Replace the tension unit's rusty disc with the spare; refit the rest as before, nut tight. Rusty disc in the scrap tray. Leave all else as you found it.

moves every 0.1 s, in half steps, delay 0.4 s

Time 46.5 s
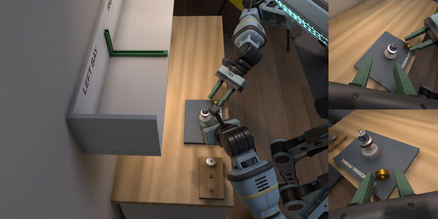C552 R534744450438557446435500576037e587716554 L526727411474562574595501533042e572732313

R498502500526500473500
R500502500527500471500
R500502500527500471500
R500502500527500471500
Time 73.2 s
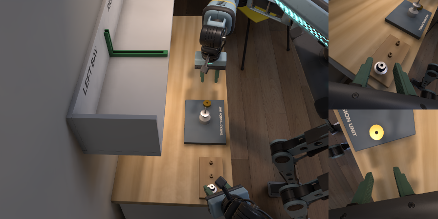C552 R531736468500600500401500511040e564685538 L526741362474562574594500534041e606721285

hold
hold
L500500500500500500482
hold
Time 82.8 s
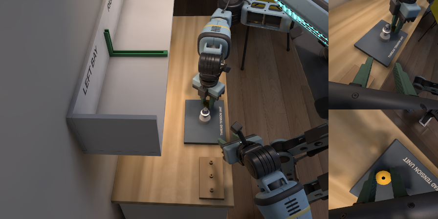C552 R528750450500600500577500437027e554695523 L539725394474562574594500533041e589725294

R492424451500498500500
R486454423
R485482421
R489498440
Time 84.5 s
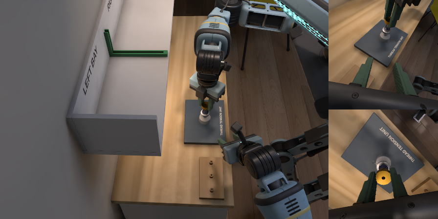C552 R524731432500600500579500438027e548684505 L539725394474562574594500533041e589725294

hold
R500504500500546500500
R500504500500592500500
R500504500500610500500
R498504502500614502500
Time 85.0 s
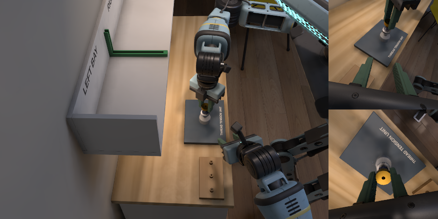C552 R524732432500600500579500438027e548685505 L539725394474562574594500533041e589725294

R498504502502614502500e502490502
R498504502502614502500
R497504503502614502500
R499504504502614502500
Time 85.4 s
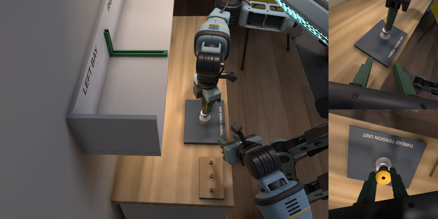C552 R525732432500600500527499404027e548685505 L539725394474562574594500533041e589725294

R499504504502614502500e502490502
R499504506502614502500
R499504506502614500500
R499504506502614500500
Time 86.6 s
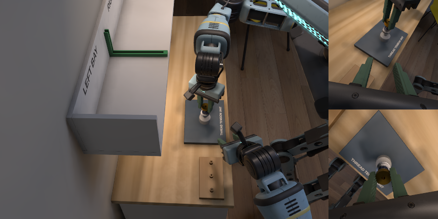C552 R524732431500600499422501562027e549679505 L539725394474562574594500533041e589725294

R505502505502614500500
R505502505502612500500
R505502503502612498500
R503502503502614498500e503484497
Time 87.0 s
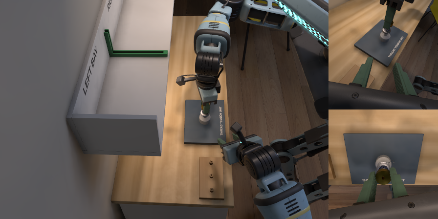C552 R524733432500600499494501600027e549678505 L539725394474562574594500533041e589725294

R503502503502614500500
R503502503502606500500
R503502503502568500500
hold
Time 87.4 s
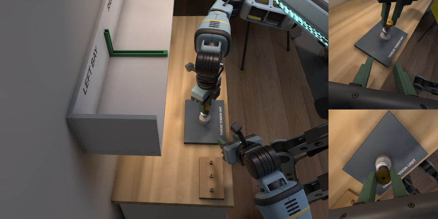C552 R524733432500600499570501572027e549675505 L539725394474562574594500533041e589725294

hold
hold
R502502500502500498510
R502504500
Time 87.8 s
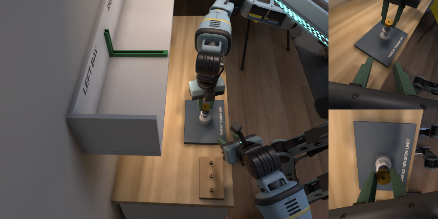C552 R524733432500600499598501519027e550672505 L539725394474562574594500533041e589725294

hold
hold
R500500500500476500500
R500500500500432500500
R500500500500400500500e499508504
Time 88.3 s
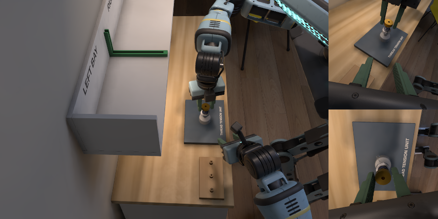C552 R524733432500600500598500519037e550672505 L539725394474562574594500533041e589725294

R500500500498388498500
R500498500498388498500
R500500500500388500500
R500500500500388500500
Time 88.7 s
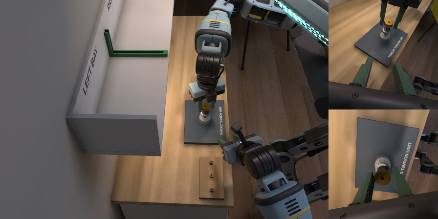C552 R524733432500600500591500541037e550673505 L539725394474562574594500533041e589725294

R500500500500388498500e498510500
R498500500500388500500
R500500498500388500500
R500502500500388498500
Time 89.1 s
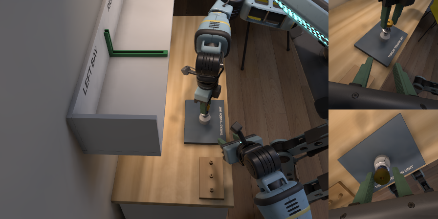C552 R524733432500600500532500595037e549676505 L539725394474562574594500533041e589725294

R500500500500388498500e500506502
R500500500498388498500
R500500500498388500500
R500502500500388500500
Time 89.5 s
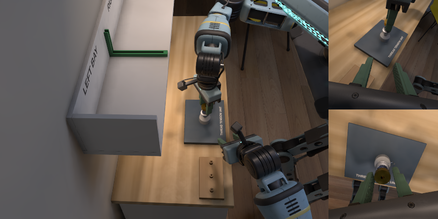C552 R524733432500600500451500587037e549679505 L539725394474562574594500533041e589725294

R500500500500388500500
R500500500500388498500e500500500
R500500500500388498500
R500498500500388500500
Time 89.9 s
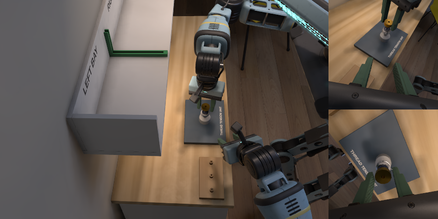C552 R524733432500600500402500522037e548681505 L539725394474562574594500533041e589725294

R500500500500388500500
R500500500500388498500
R500500500500386498500
R500500500500386498500
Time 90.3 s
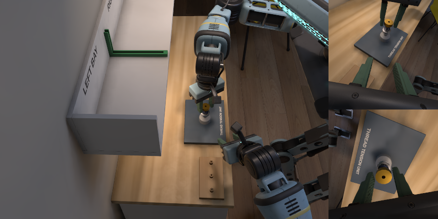C552 R524733432500600500425500434037e548682505 L539725394474562574594500533041e589725294

R500500500500388500500e500500500
R500500498500388500500
R500500500500388498500
R500502500500410498463
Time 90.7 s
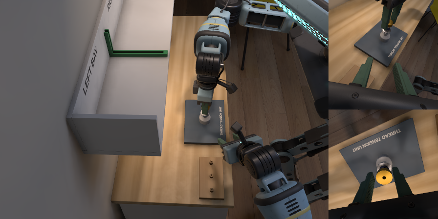C552 R524733432500600500489500401037e548684505 L539725394474562574594500533041e589725294

R500502500500448500500
hold
R500502500500504500500
R500502500500534500500
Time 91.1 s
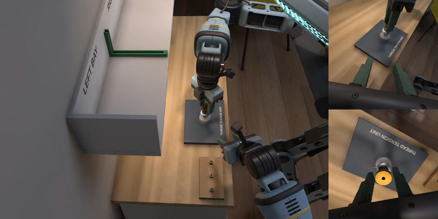C552 R524733432500600500566500425037e548685505 L539725394474562574594500533041e589725294

R500502500500576500500
R500502500500602502500
R500502500500612502500e502490502
R500502500500612502500
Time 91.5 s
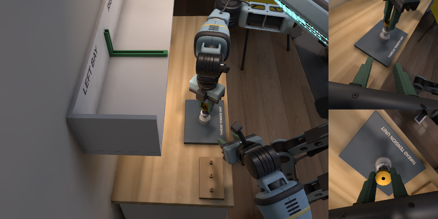C552 R524733432500600500581500441027e548686505 L539725394474562574594500533041e589725294

R500502502502612502500
R500502502502612500500
R500502502502614500500e502490502
R500502502502612502500
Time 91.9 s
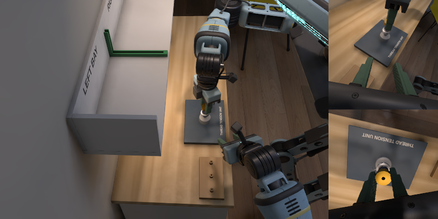C552 R525733432500600500526499403027e548685505 L539725394474562574594500533041e589725294

R499502504502612500500
R499502504502612500500
R501502504502612500500
R501502504502612500500e502484500
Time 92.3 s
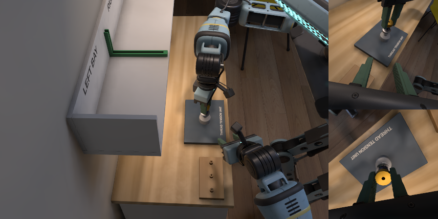C552 R524733432500600499446500416027e548683505 L539725394474562574594500533041e589725294

R501502504502614500500
R501502504502614500500
R503502505502612500500
R503502505502612500500
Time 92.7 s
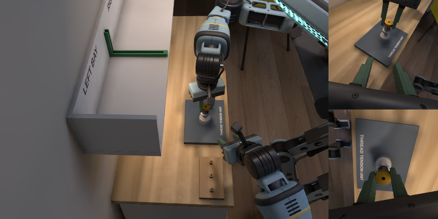C552 R524733431500600499401500483027e548682505 L539725394474562574594500533041e589725294

R503502505502612500500
R503500505502612500500
R503500505502612500500e502484498
R503500503502612500500
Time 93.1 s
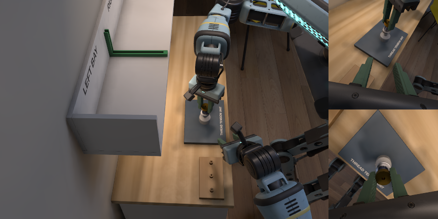C552 R524733431500600499422501563027e548680505 L539725394474562574594500533041e589725294

R503500503502612500500
R503500503502612500500
R503500503502612500500e503482497
R503500503502612500500
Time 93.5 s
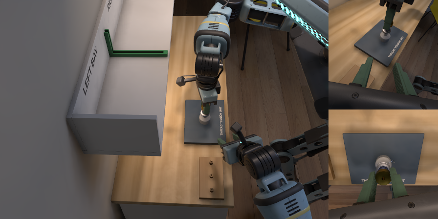C552 R524733432500600499494501600027e549678505 L539725394474562574594500533041e589725294

R503500503502612500500
R504500501502588500500
R502500500502544498500
hold
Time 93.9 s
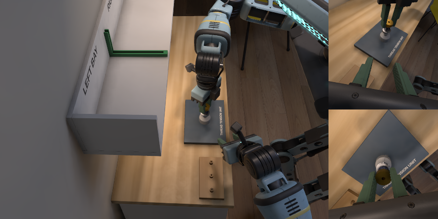C552 R524733432500600499570501571027e549675505 L539725394474562574594500533041e589725294

hold
R502500500502500498510
hold
R502502500
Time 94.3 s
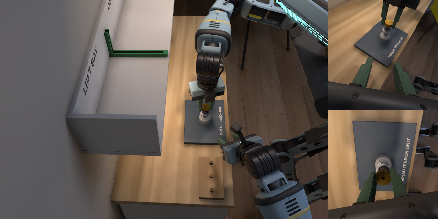C552 R524733432500600499598501519027e550673505 L539725394474562574594500533041e589725294

hold
R500502500500492500500
R500500500500452500500
R500500500500412500500
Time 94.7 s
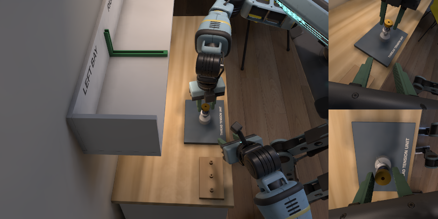C552 R524733432500600500598500518037e550673505 L539725394474562574594500533041e589725294

R498500500498392498500e498508500
R498500500500388498500
R500500500500388500500
R502500500500388500500
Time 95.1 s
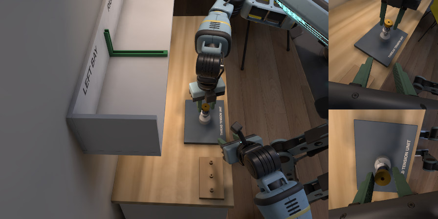C552 R525734432500600500595500532037e549674505 L539725394474562574594500533041e589725294

R500498500498388498500
R500500500500388498500
R500500500500388500500
R500500498500386500500e498504500
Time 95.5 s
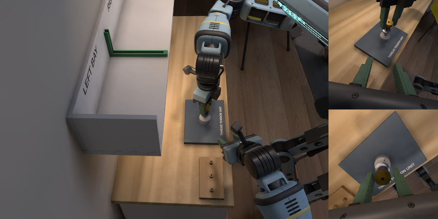C552 R524734432500600500541500591037e549676505 L539725394474562574594500533041e589725294

R500500500500388498500
R500500500500388498500
R500500500498388498500
R500500500498388500500
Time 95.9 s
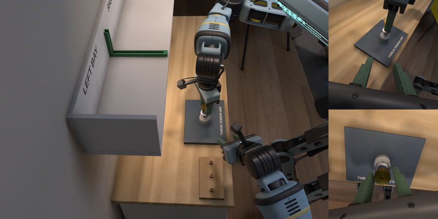C552 R524734432500600500460500592037e549679505 L539725394474562574594500533041e589725294

R500500500500388500500
R500500500500388498500e500500500
R500500500500388498500
R500500500500388500500
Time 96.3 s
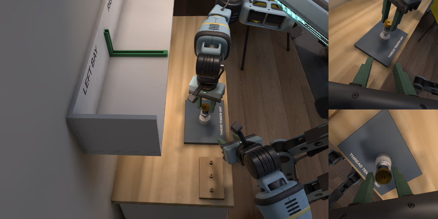C552 R525734432500600500405500532037e548681505 L539725394474562574594500533041e589725294

R500502500500388500500
R500500500500388498500
R500500500500388498500
R500500500500388498500
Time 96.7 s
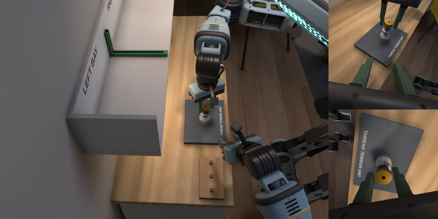C552 R524733432500600500413500451037e548682505 L539725394474562574594500533041e589725294

R500500500500388498500e500502500
R500500498500388500500
R500500498500388500500
R500500500500394498463
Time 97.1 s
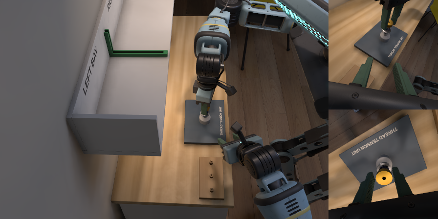C552 R524734432500600500478500402037e548684505 L539725394474562574594500533041e589725294

R498500502500426498500
R500500500500464500500
R500500500500494500500
R500500500500516500500
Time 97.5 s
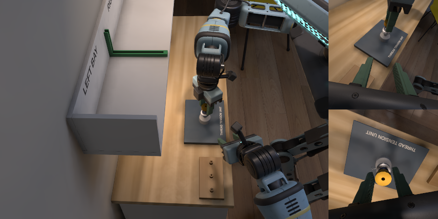C552 R525734432500600500558500418037e548685505 L539725394474562574594500533041e589725294

R500500500500556500500e502492502
R500500500500592502500
R500500500500610502500
R500500500500612502500
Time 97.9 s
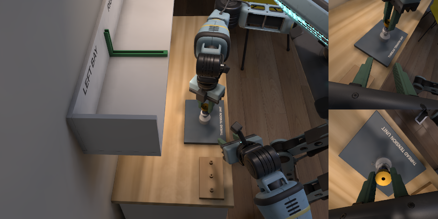C552 R524734432500600500582500442028e548686505 L539725394474562574594500533041e589725294

R500500500500612500500
R500500502500612500500e500486498
R500500502500612502500
R500500502502614502500
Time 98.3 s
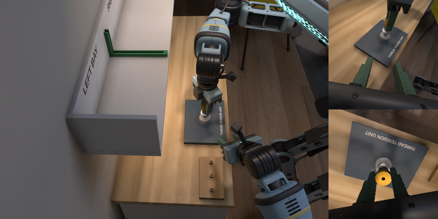C552 R525734432500600500536500407028e548685505 L539725394474562574594500533041e589725294

R500500502500614502500
R499500504500612502500
R499500504500612500500
R501500504500612500500e502490502
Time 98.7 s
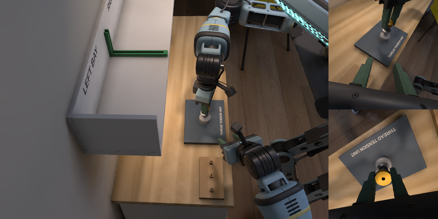C552 R525734431500600500446500416028e548683505 L539725394474562574594500533041e589725294

R502500502502612500500
R502500502502612500500
R502500502502612500500
R502500502502612502500e502486500
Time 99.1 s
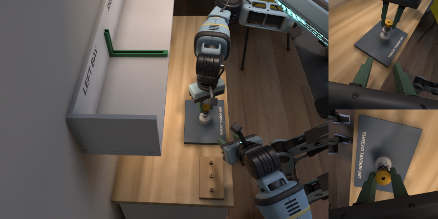C552 R524734432500600499404500474027e548683505 L539725394474562574594500533041e589725294

R502500502502614502500
R502500502502614500500
R502500502502612500500
R502500502502612500500e504482501
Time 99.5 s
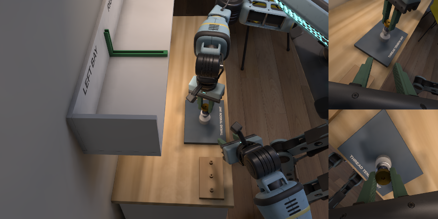C552 R524734432500600500416501554027e548681505 L539725394474562574594500533041e589725294

R502500502502612500500
R502498502502612500500
R502498502502612500500
R502498502502612500500
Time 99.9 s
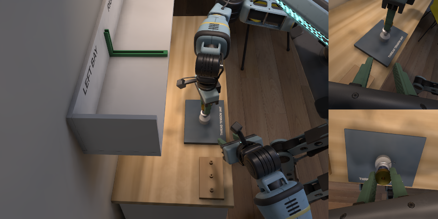C552 R524734432500600499484501599027e549679505 L539725394474562574594500533041e589725294

R502498502502612500500
R502498502502604500500
R502498502502566500500e503484497
R502498502502524500500
